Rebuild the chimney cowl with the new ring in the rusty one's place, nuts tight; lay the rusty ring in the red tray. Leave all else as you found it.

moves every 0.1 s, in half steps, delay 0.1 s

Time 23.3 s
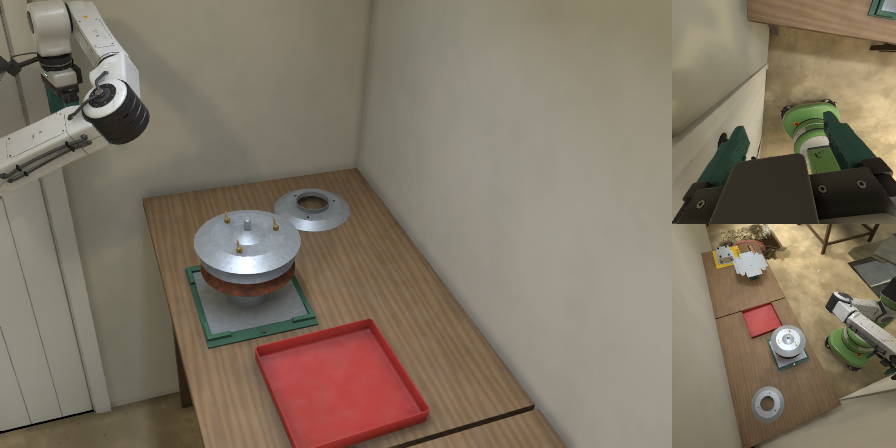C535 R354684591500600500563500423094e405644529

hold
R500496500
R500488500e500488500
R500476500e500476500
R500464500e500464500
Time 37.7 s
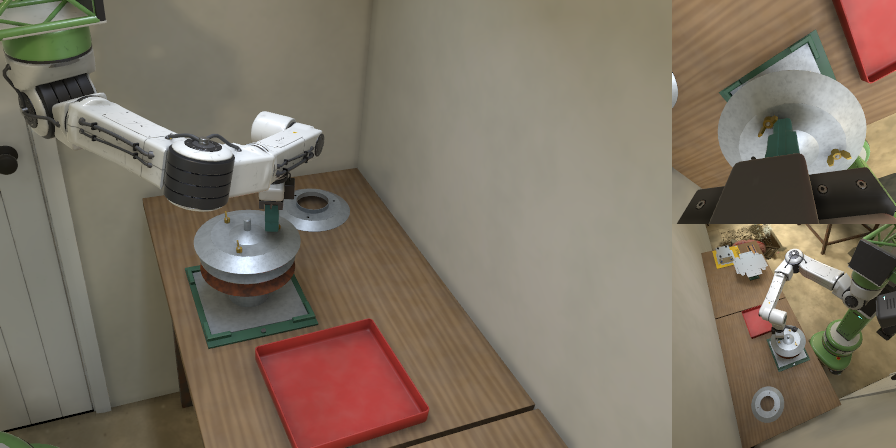C535 R476714540499600500502500400000e455634463

R537498518
R520498532
R506498540
R491500540
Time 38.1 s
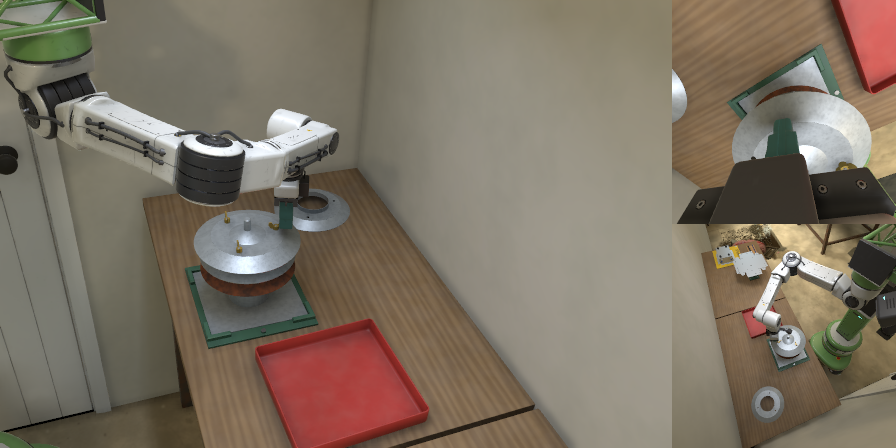C535 R484714544500600500502500400000e458635467

R476500530
R463498516e504508505
R456498505e496504495
R453500496e493500485
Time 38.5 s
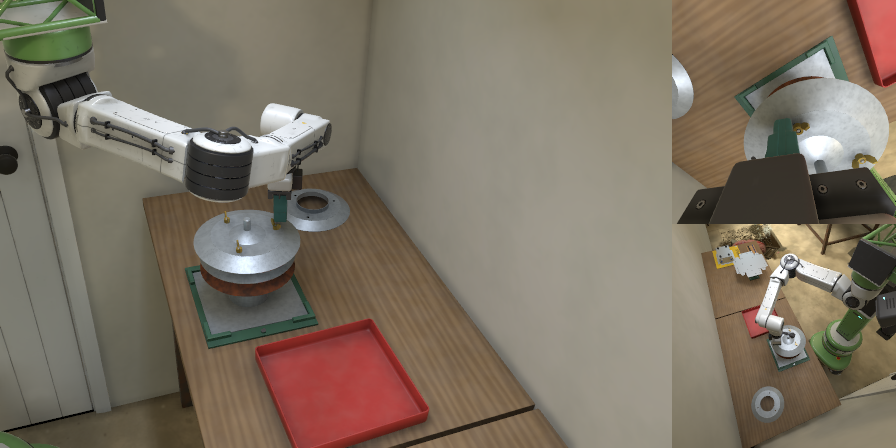C535 R480714549500600500502500400000e461635471

R461500483e485496477
R480500468e478500469
R493498458e477498465
R509498460
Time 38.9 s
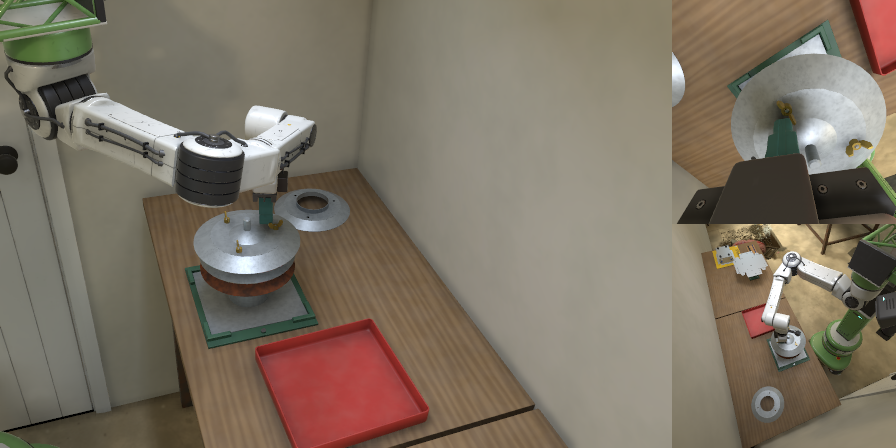C535 R472714546500600501502501400000e458635467

R525500467
R538502482
R542498493
R544498507
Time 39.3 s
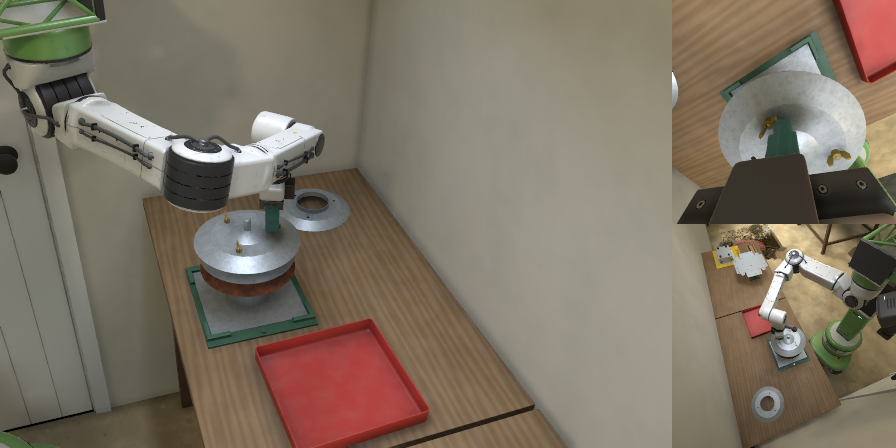C535 R478714540500600500502500400000e455634463

R537500518
R522500531
R505498538
R489498539
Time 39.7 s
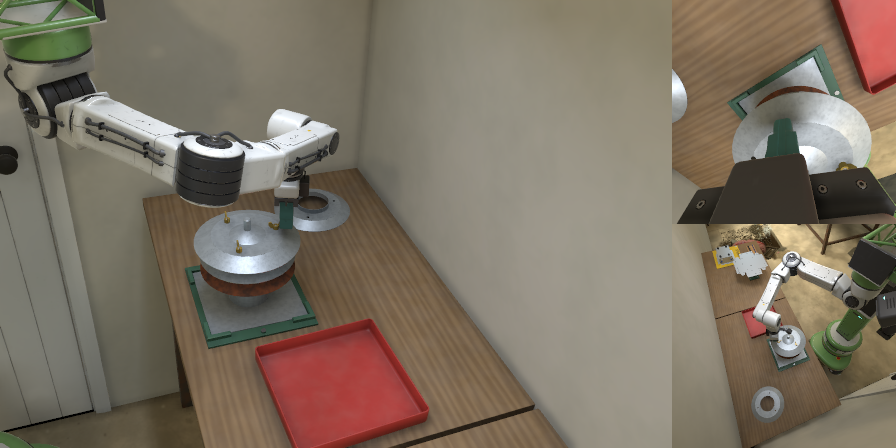C535 R484714544500600500502500400000e458635467

R475498533
R464498517
R457500505
R454500493
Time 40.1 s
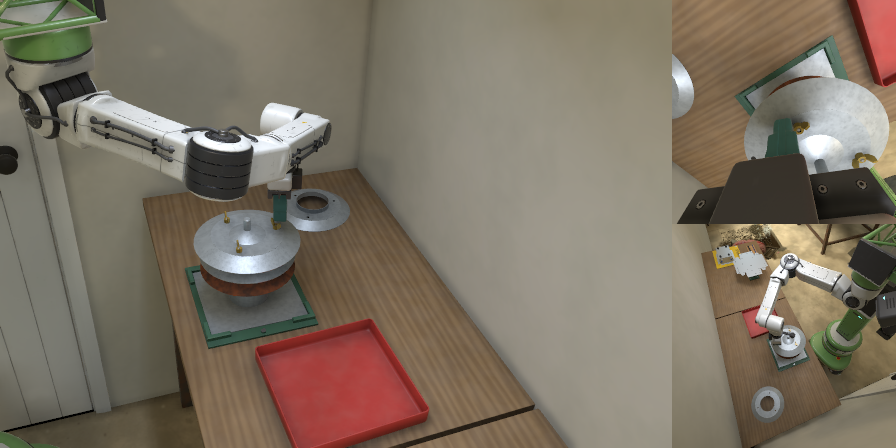C535 R479714549500600500502500400000e461635471

R463498482
R478498469
R494500460
R509500460
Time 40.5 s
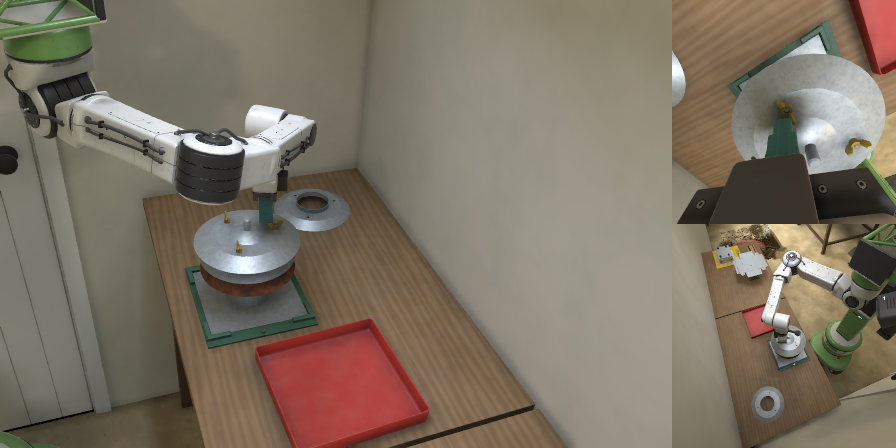C535 R472714545500600501502501400000e458634467

R524500468
R536500483
R543498495
R544498507
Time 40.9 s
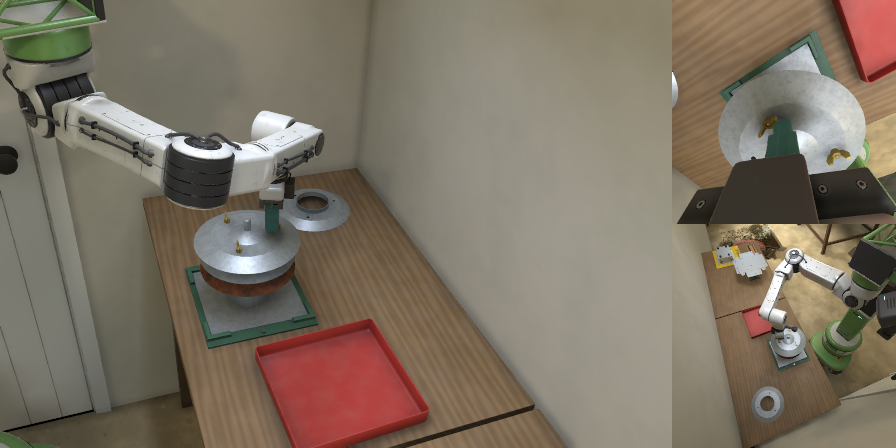C535 R478714539500600500502500400000e455633463

R537500518
R522500531
R506500540
R489498539
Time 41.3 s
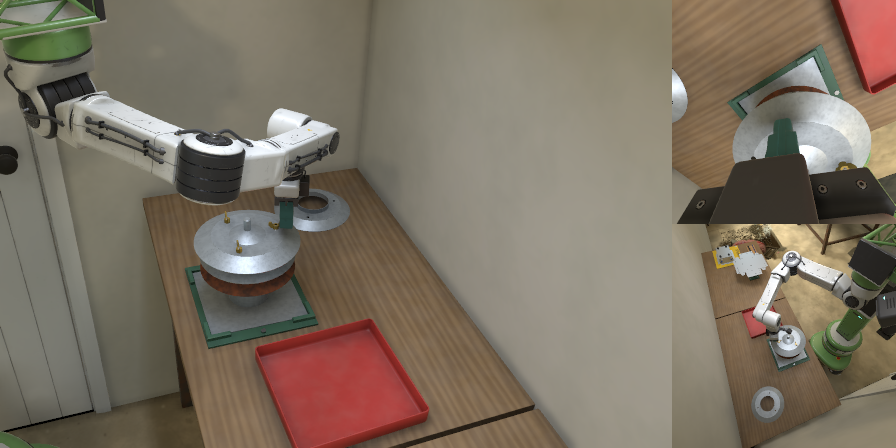C535 R484714544499600500502500400000e458634467

R474498531
R464498517e506508505
R456500505e496504495
R454500493e493498485
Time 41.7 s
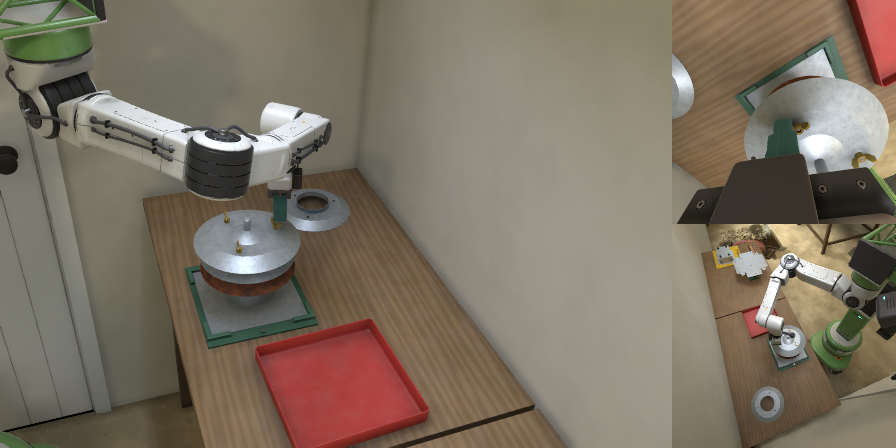C535 R480714549500600500502500400000e461634471

R463498482e485500479
R480498468e478500469
R494500460
R508500458
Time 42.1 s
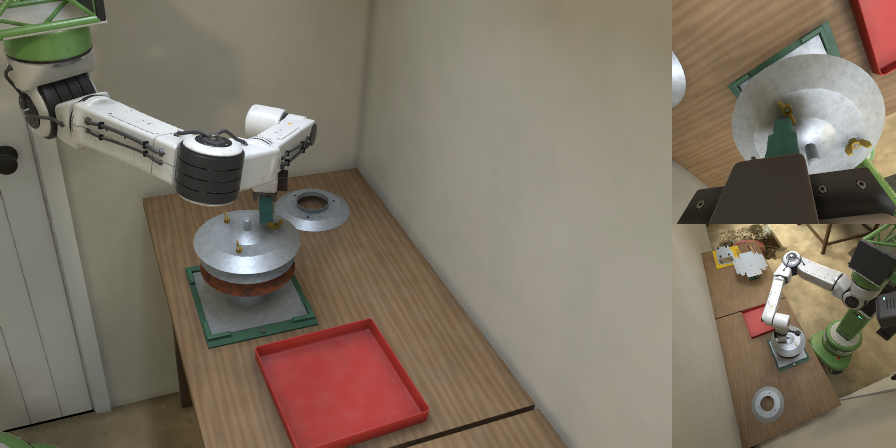C535 R473714546500600501502501400000e458634467

R524500468
R536500483
R543498495
R544498507
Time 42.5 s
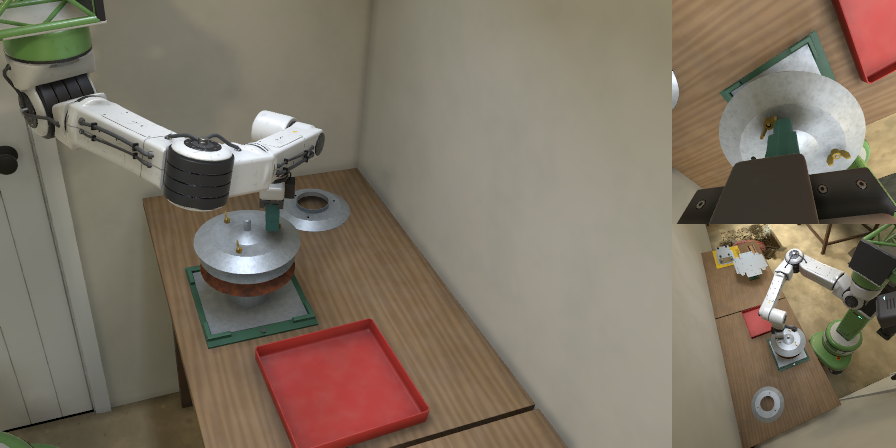C535 R478714539500600500502500400000e455634463

R536500514
R521500513
hold
hold
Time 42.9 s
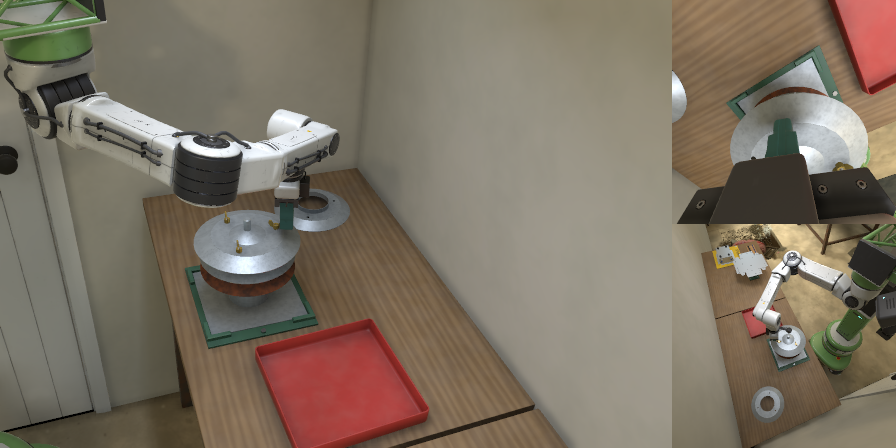C535 R484714541500600500502500400000e458634466

hold
R498486501500500500514
R496476501500500500518
R487480506
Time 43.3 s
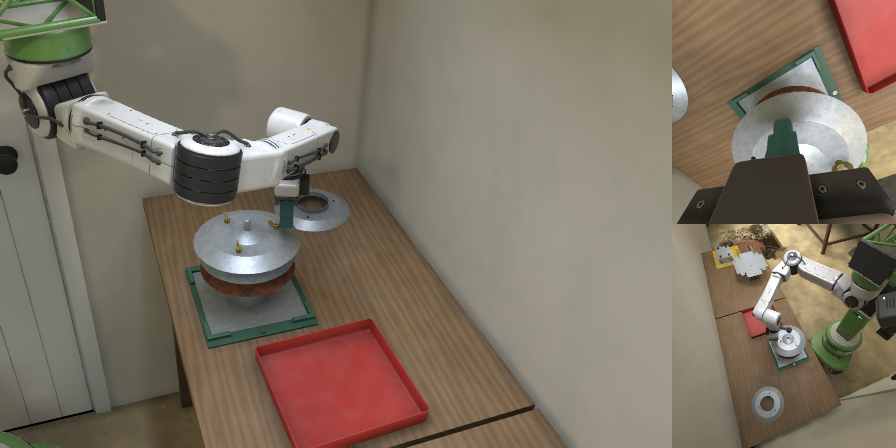C535 R484712542500600500502500400000e458634466

R476490511
R472500513
R476508511
R485518507
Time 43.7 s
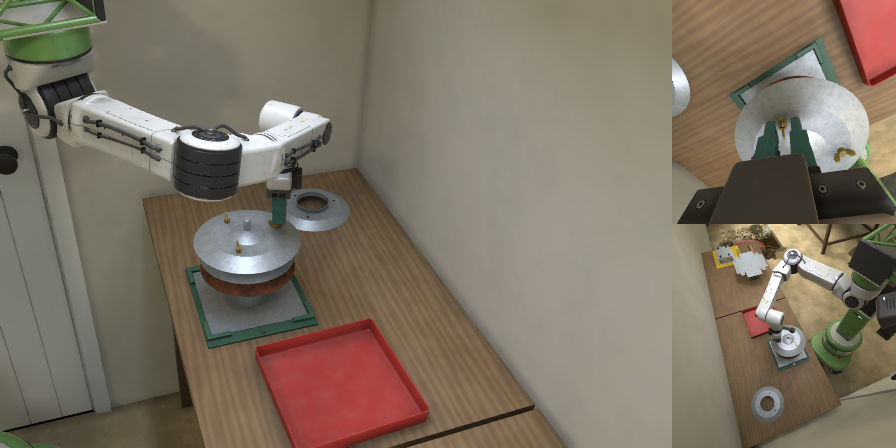C535 R479711544500600500502500400018e458632467

R494520502
R498512501
R500504500
hold
